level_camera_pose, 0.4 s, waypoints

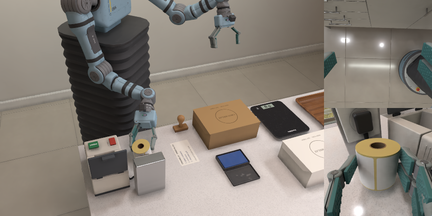R -71 830 821, -7 26 -96, -99 11 10, 64. L 312 696 1359, 13 91 -39, -93 -2 -36, 120. Camera 1780, 0 62 78, 100 0 0
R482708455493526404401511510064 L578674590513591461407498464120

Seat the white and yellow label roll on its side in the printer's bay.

R479695455489556418410529532054
